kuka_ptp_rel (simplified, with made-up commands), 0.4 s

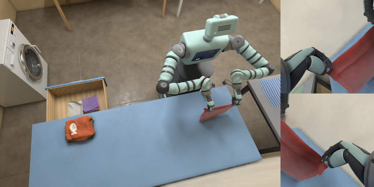R joints 82 56 -70 131 63 -106 128, 495 -90 1016, 34 7 -94, 94 1 34, 0, tips 15 35 103, 19 48 105, 3 47 104. L joints 68 52 -55 133 63 -114 121, 491 101 1016, 34 -7 -94, -94 0 -34, 0, tips 14 -36 102, 17 -49 105, 4 -48 104. Torso joints 237. Base. Camera 794 -662 2147, -42 9 -90, 21 98 0

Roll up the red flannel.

R: PTP_REL {A1 1.23, A2 0.70, A3 0.86, A4 3.21, A5 1.93, A6 -3.78, A7 2.96}
L: PTP_REL {A1 1.34, A2 0.32, A3 0.87, A4 2.48, A5 2.42, A6 -3.93, A7 2.57}
